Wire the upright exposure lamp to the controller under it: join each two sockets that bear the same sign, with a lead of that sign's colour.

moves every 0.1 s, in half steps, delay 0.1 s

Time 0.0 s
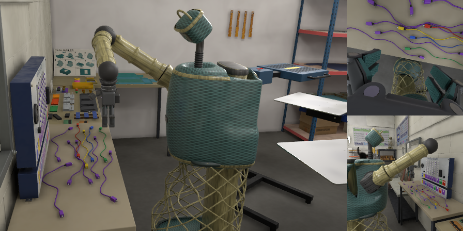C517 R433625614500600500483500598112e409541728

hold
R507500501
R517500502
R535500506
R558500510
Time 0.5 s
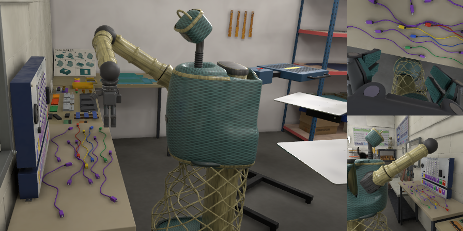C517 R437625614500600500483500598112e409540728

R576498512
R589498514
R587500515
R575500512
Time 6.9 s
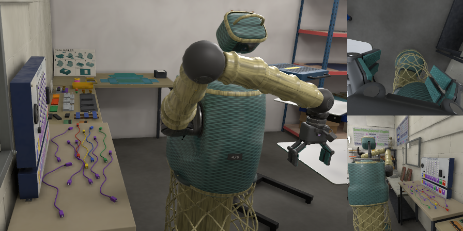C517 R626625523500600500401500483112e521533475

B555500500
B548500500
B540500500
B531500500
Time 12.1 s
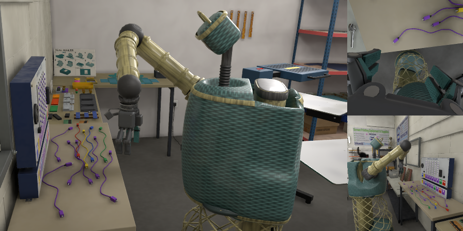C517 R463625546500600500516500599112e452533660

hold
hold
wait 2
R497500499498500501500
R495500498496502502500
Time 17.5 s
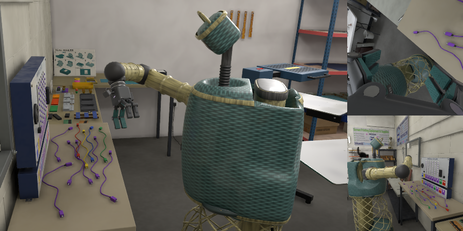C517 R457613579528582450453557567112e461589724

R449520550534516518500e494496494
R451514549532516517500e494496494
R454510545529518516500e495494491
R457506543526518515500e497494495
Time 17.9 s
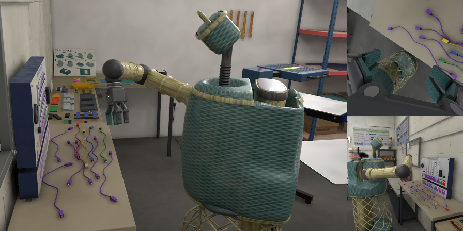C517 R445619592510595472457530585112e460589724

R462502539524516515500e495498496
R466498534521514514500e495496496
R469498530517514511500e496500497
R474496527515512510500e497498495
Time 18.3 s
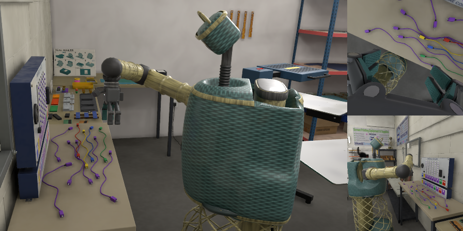C517 R437619600499599485465513593112e460589723

R478496523512510510500e498498496
R484496517511508508500e497496495
R489498513507506505500e499498498
R491498509505506504500e499500498
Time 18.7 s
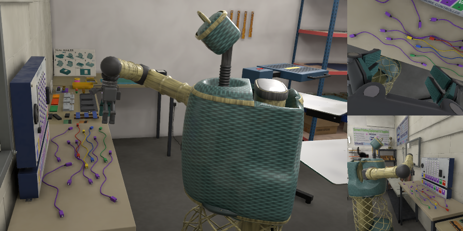C517 R432618606491600496472502596112e460589723

R496498505
hold
hold
R496506493502492499460e497492495
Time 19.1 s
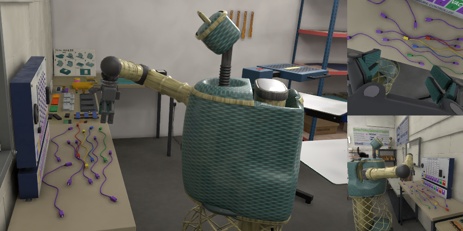C517 R431618607490599497474500597112e460589723

R490516485502484499460e495486491
R482530471500472500460e490488485
R474544459500458500460e476514476
R465556446498446501460e463540465
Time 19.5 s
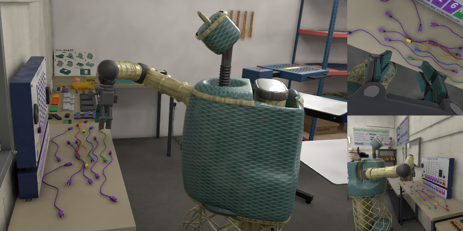C517 R428623602491599496459500591061e458587721

R458566438498438501464e458550455
R455570436501434502500e456548447
R454570434501434502500e457550444
R452570431498434501500e458552438
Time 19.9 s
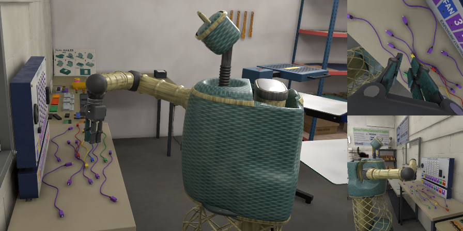C517 R418639588494600492419500559024e447599708

R451568429498434501500e460550437
R452566431498436501500e462548437
R455562433498440501500e468538440
R464558445499452503500e475532450
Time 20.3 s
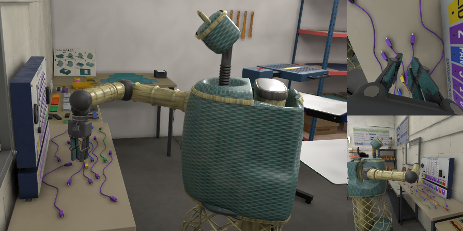C517 R409651575499599490402501521024e441607698

R472546460499464503500e483530459
R485532476498480501500
R494522489498492501500
R499516498
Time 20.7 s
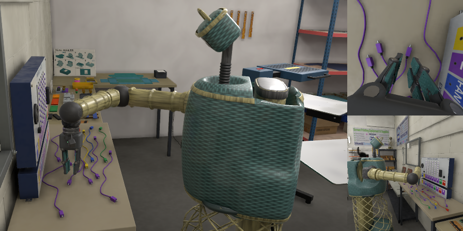C517 R404660567501599489400501498024e437613689

hold
R500502500
hold
hold
hold
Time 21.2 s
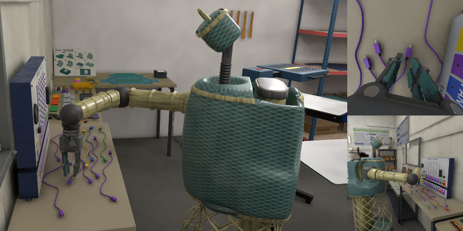C517 R404662567501599489400500498024e437614689

R499508498e499512498
R498518496498498501500e500516500
R499520498e501512502
R499512498e501506502
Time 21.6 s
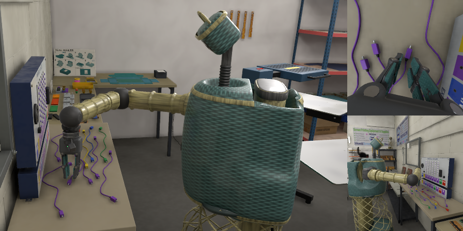C517 R403665567500599488400500497024e437616689

R501508497e500506500
Re500502500
R500500500
hold
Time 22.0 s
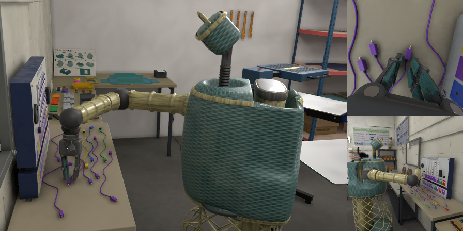C517 R404666567500599488400500497024e437617689

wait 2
R500500500
R500502500
hold
R500504500
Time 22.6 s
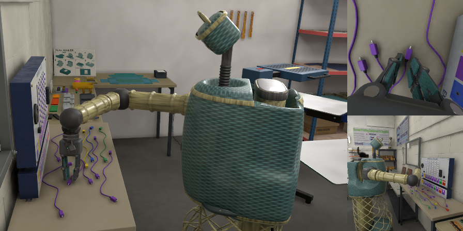C517 R404666567500599488400500497024e437617689

hold
R502504499
hold
R500504500
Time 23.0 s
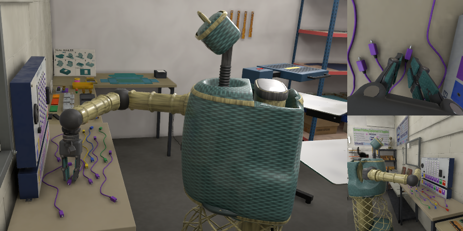C517 R404667567500599488400500497024e437617689

hold
R500504500
hold
R500500500
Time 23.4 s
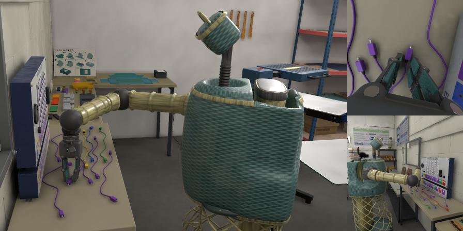C517 R404668567500599488400500497024e437617689

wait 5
R500498500
hold
hold
hold
hold
R500500500501500502476
hold
R502500499
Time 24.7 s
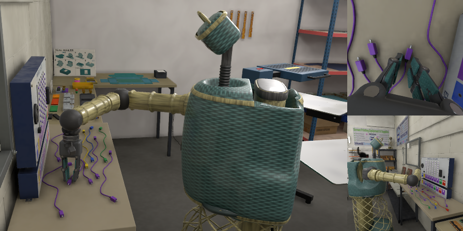C517 R403667567500599489400499497019e437617689

hold
hold
hold
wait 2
R500488500
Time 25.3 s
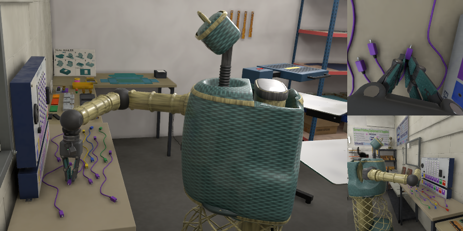C517 R404667567500599489400499497011e437617689

R500472500500504500500
R500458500500518500500e499478498
R503454501499534498500e499480498
R503468501500552500500e497480504
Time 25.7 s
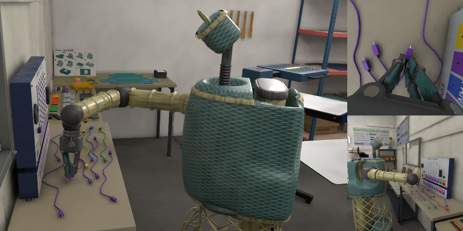C517 R404661567499599489400499506011e437614689

R503486501500564500500e499486503
R500490500500568500500e497488499
R499494498499568498500e497492495
R499494494500570500500e495490491
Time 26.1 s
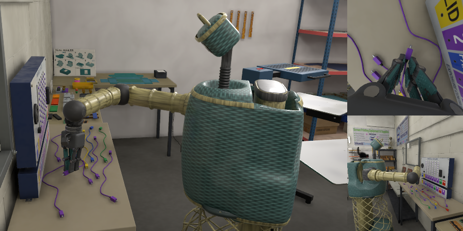C517 R404657567493599490417500556011e437610689

R498496492500570500500e493490488
R495496491500570500500e492494484
R491496491500568500500e492494481
R478500489501556502500e490498476
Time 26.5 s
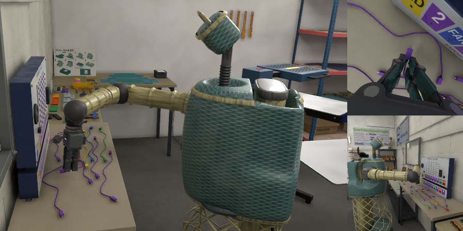C517 R403657566490599495456500590011e435608686

R463504486501542502500
R464508487500524500500
R472506490
R484502495
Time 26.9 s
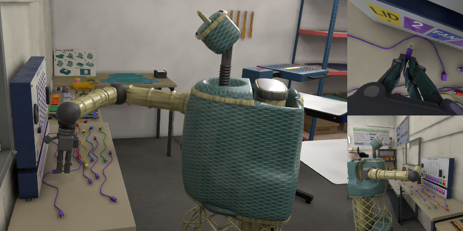C517 R396658563489599497475500597011e433608681

R494502497
R497500499
hold
hold
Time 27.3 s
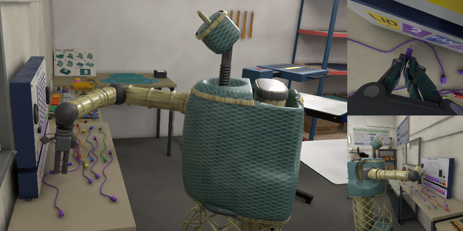C517 R395658563488599497474500597011e433608680

hold
R494500494498502501500
R489502488e496506488
R484502488501502502500e495506487
R485500492
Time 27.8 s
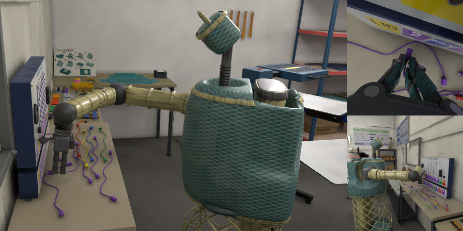C517 R393658561488599497475500597011e433608679

R484496495
R485498497498500501500
R486500496
R489500497
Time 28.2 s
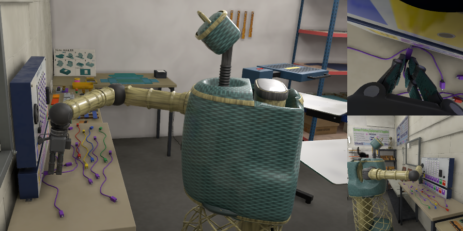C517 R389658560487599497476500597011e432608677

R489500497
R489500497
R485502497499500503500
R485502497
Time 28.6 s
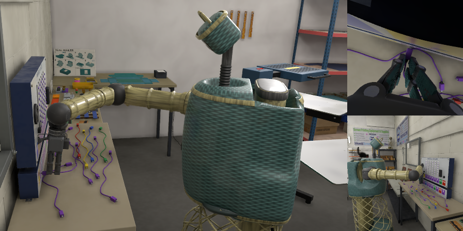C517 R388658560488599497476500597011e432607676

R482502496e497508495
R484502495499500503500
hold
hold
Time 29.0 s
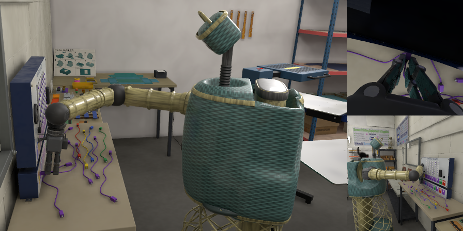C517 R387658560488599497475500597011e432608675

R496502500
R504504503
R505502502
hold
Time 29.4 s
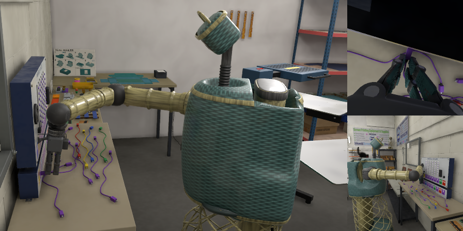C517 R387658560486599496475500597011e432608677

hold
R500500500500500500500
hold
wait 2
R500500500500500500512
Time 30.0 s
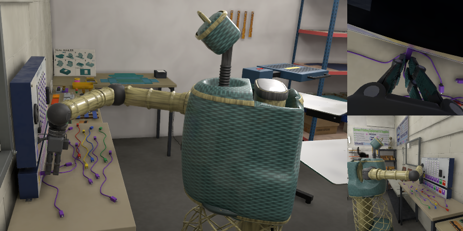C517 R387658560486599496475500597011e432608677

hold
hold
hold
R502498499
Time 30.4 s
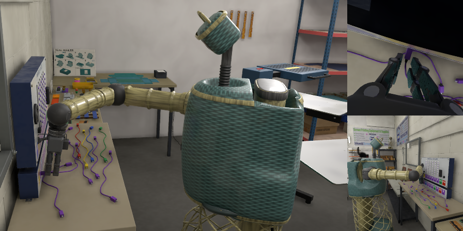C517 R387658560486599496475500597024e432608677

hold
hold
hold
R512492505502502499500
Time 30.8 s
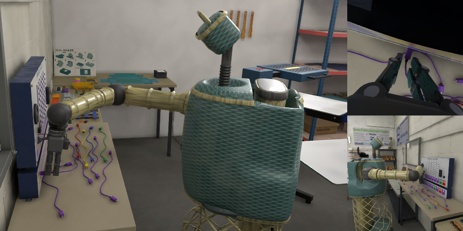C517 R387658560486599496475500597024e432608677

R527482508502500499500
R548468513500492500500e508488523
R562460519500480500500e513488536
R559468521500458500500e514492540
